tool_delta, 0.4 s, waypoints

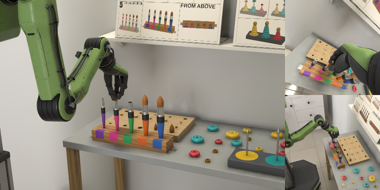R -114 530 1605, -1 100 -2, 56 2 83, 5, tips 15 37 124, 24 58 126, 6 56 125, -10 43 56. Base. Camera 707, -1 31 95, 100 3 0

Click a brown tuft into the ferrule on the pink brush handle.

R500500501500500500511t500493500i499507500m500508500r500500502 B500500500
